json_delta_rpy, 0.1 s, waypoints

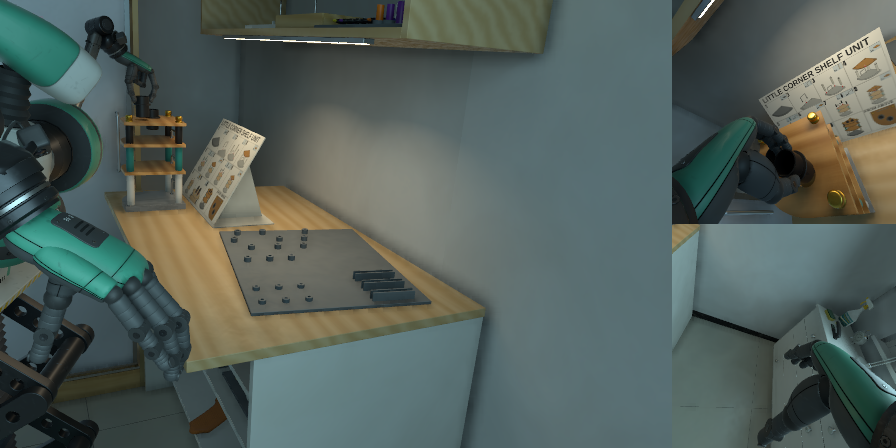R 402 -548 1036, 0 0 -100, 100 0 0, 96, tips 15 -12 123, 21 106 124, 4 106 125, -13 107 122, -28 104 102. L 132 742 1139, 4 2 -100, -79 -61 -4, 32, tips 16 -23 124, 24 -70 126, 6 -69 125, -10 -42 56, -22 -42 51. Base. Camera 540 -1001 1303, 11 95 -29, 99 -9 8

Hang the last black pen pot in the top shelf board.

{"right": {"position": {"x": -0.4, "y": 0.1, "z": 1.1}}, "left": {"position": {"x": -3.3, "y": 1.4, "z": -13.6}, "rotation": {"roll": -0.8, "pitch": 0.0, "yaw": 0.0}, "grip": 0.19, "thumb": {"thumb_x": 0.9, "thumb_y": -12.1, "thumb_z": -2.3}, "index": {"index_x": -0.9, "index_y": 6.4, "index_z": -1.2}, "middle": {"middle_x": -0.1, "middle_y": 5.3, "middle_z": -1.5}, "ring": {"ring_x": -0.1, "ring_y": 0.2, "ring_z": 0.1}, "little": {"little_x": 0.5, "little_y": 0.4, "little_z": 0.4}}, "base": {"forward": -0.1, "left": 0.6, "turn_left": 0.0}}
